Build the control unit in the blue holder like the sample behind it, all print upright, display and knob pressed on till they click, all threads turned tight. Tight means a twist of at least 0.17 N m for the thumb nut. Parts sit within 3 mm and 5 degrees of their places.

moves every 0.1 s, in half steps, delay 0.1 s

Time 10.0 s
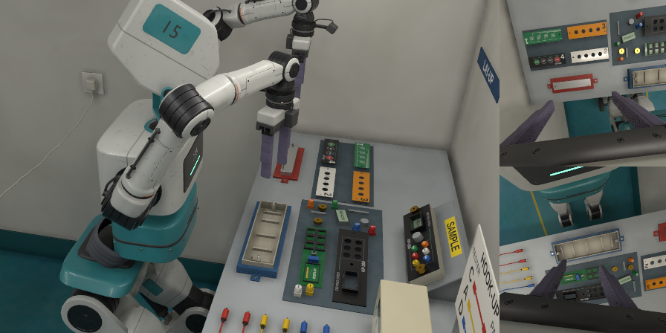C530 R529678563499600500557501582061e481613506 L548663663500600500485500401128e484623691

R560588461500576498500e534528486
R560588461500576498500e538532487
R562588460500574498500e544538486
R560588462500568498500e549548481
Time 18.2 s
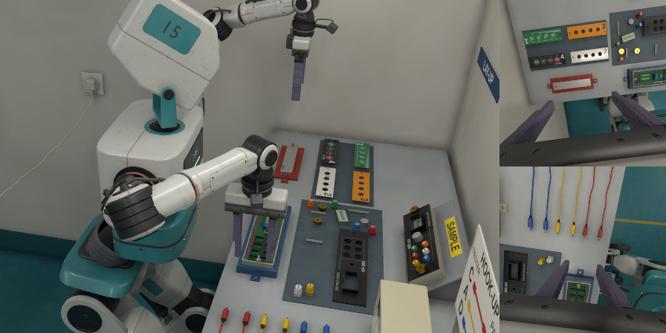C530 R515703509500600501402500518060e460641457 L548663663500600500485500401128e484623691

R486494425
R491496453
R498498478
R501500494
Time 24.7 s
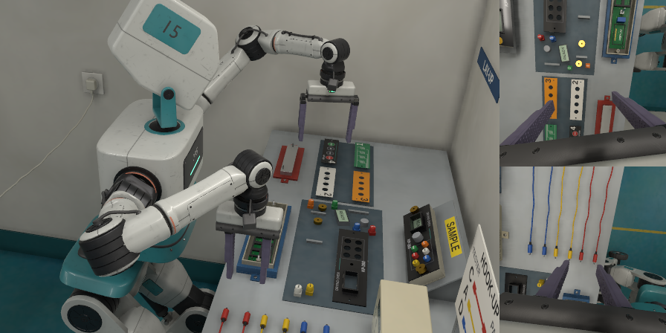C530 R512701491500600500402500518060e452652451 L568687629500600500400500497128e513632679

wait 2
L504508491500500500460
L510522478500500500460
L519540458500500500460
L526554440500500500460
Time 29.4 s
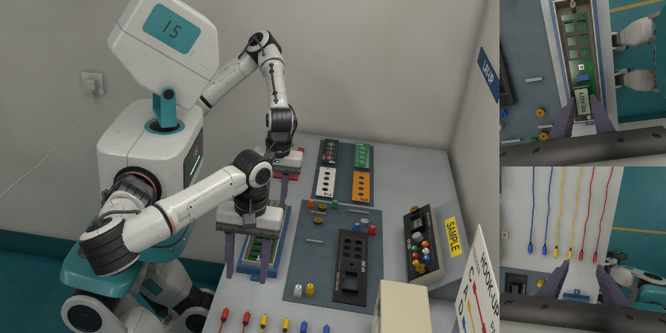C530 R512701491500600500402500518060e452652451 L530720586501600500402501518033e520629657

L500520500
hold
L500500500
L500500500
L502502500
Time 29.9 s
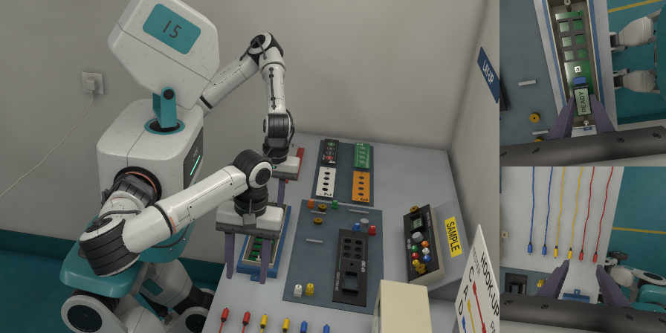C530 R512701491500600500402500518060e452652451 L529724586500600500402500518033e522631657

L502506500
L502512500
L500514502
L500512502
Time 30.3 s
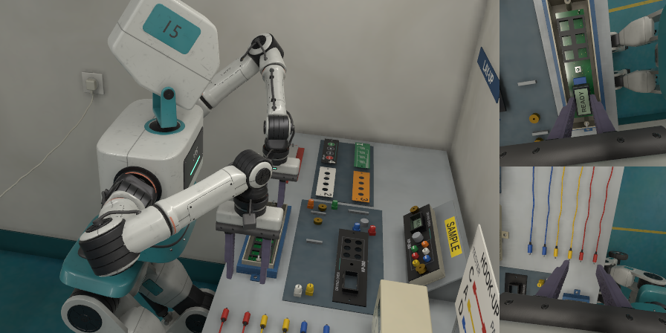C530 R512701491500600500402500518060e452652451 L530725586500600500402500518033e522631656

L500508500
L500508498
hold
L500502500
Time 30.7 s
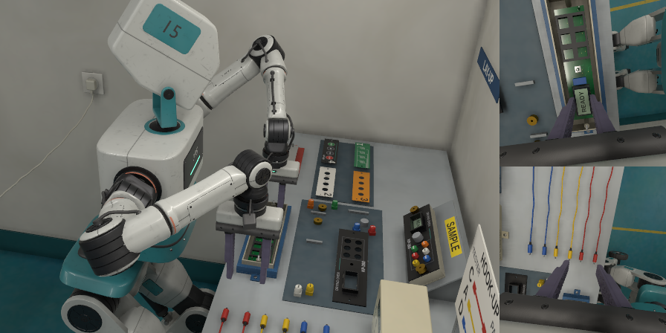C530 R512701491500600500402500518060e452652451 L530727586500600500402500518033e523632656

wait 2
L500508500
L500512500
L500518500
L500522500e503502493
L500528500e502504491
L500530500
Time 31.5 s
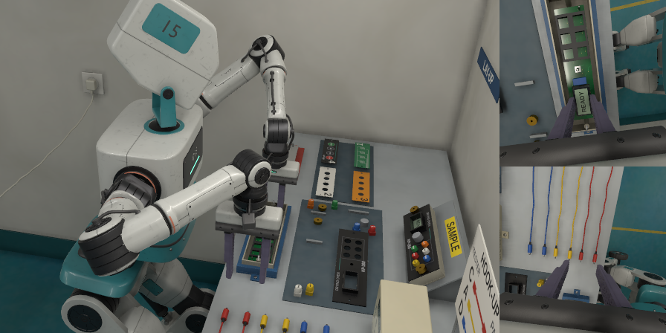C530 R512701492500600500402500518060e452652451 L530727586500600500402500518033e523632656

L500532500
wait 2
L500520500
L500508500
L500500500
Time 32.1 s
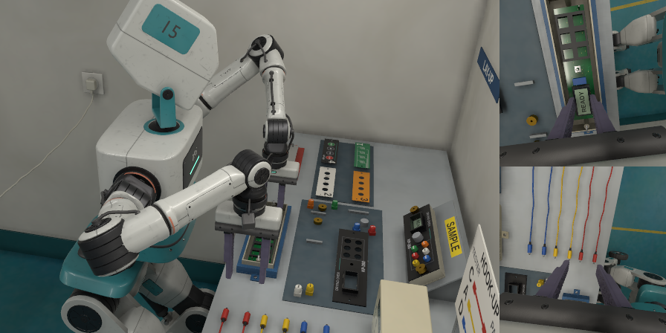C530 R512702492500600500402500518060e452652451 L530728586500600500402500518033e523632656

L500494500
hold
L500496498
hold
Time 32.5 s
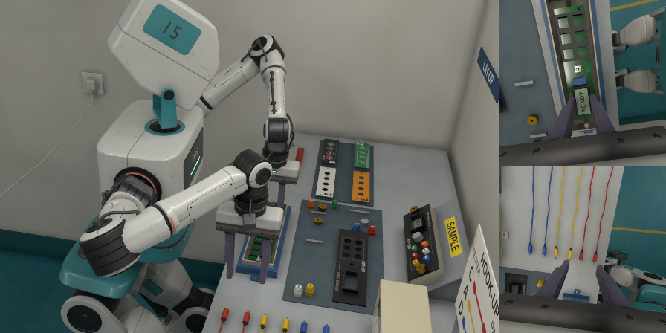C530 R512701491500600500402500518060e452652451 L530727586500600500402500518033e522632656

hold
L500506500
L500510500500500500510
L500508500500500500507
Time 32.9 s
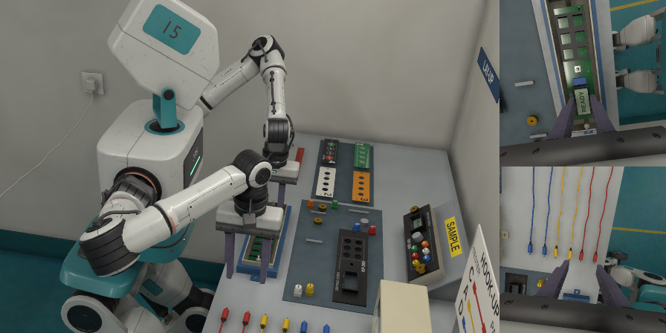C530 R512701491500600500402500518060e452652451 L530728586500600500402500518033e523632656

hold
hold
hold
hold
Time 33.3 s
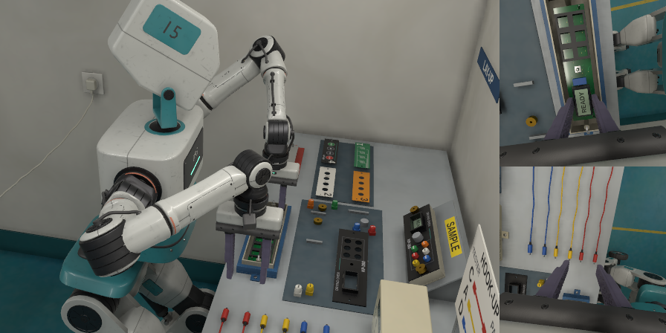C530 R512701491500600500402500518060e452652451 L530728586500600500402500518040e523632655

L500496500
L500480500
L506462499500496500500e487484508
L534454498498486500500e489486506
L566456496498474500490e498496500
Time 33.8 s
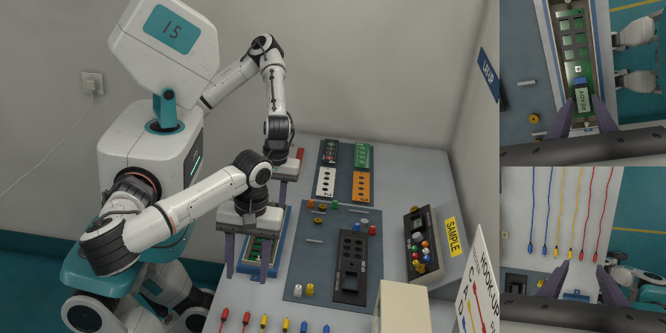C530 R512701491500600500402500518060e452652451 L530724586500600500401500517040e522631656

L592474493498462500500e510508488
L608492490498454500500e518516474
L614500491498450498500e522522467
L614502491498446498500e523524461
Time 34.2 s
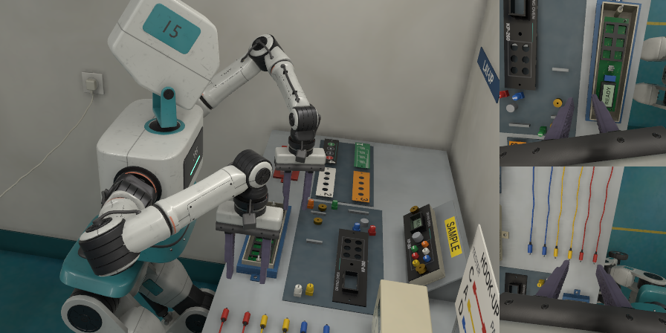C530 R512701491500600500402500518060e452652451 L549717585499600498401499490038e523632654

L616502491497444496500e524526455
L616500491497446496500e530542456
L616500491497448496500e531552449
L614504491499450496500e526554434
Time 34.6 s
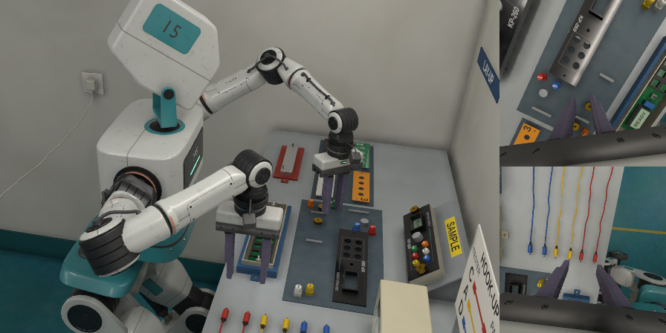C530 R512701491500600500402500518060e452652451 L574717583501600497413499451030e529639645

L602512491499458496500e523560429
L586524492499466496500e520570431
L556530496499478496500
L524530498500488498500
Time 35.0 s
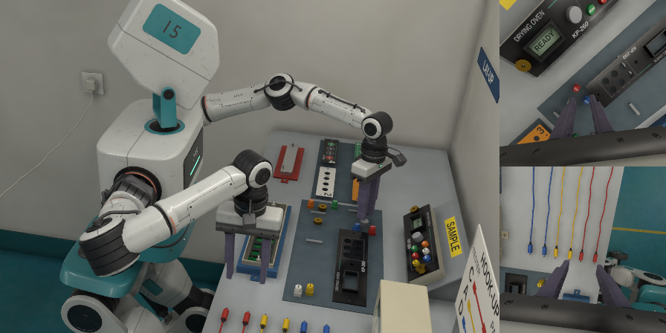C530 R512701491500600500402500518060e452652451 L596720581503600496433499425030e535653629

L508518499500494498500
L504508497
hold
hold
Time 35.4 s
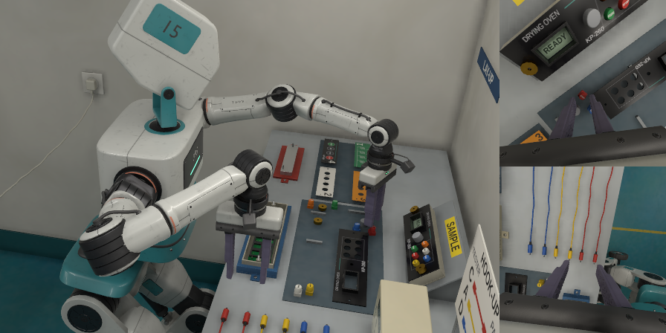C530 R512701491500600500402500518060e452652451 L600724581504600496438499422030e536658627

L500510500500504498500
L500520502500506498500
L500524502500506500500
L500522500500502500482
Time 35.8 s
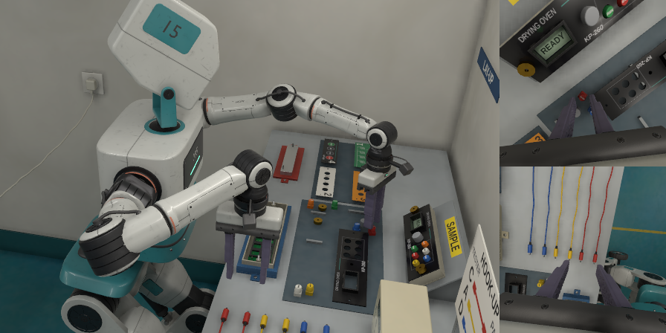C530 R512701491500600500402500518060e452652451 L600726581505600496436500423030e536658628

hold
L500504500500500500500
hold
hold
